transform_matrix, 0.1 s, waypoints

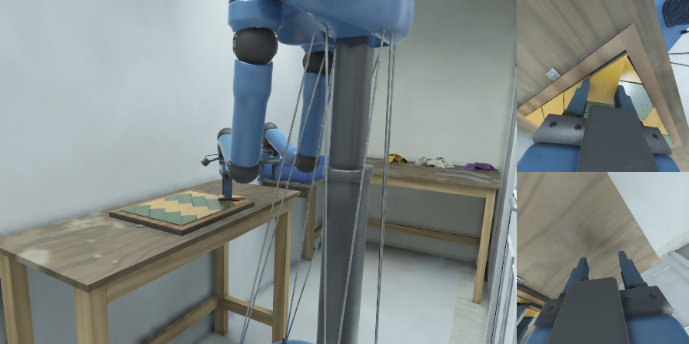R 380 -401 47, 0 0 -100, -50 -87 0, 57. L 388 -88 36, 0 0 -100, -71 71 0, 49. Base. Camera -450 1064 388, 51 -84 -18, -85 -52 2
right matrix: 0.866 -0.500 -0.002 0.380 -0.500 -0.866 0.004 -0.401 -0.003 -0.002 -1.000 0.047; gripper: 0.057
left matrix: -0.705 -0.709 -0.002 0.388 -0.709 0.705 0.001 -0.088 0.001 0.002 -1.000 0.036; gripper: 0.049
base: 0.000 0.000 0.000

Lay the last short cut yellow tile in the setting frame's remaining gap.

right matrix: 0.871 -0.491 -0.006 0.380 -0.491 -0.871 -0.003 -0.401 -0.004 0.005 -1.000 0.048
left matrix: -0.705 -0.709 -0.002 0.389 -0.709 0.705 0.001 -0.090 0.001 0.002 -1.000 0.034; gripper: 0.039
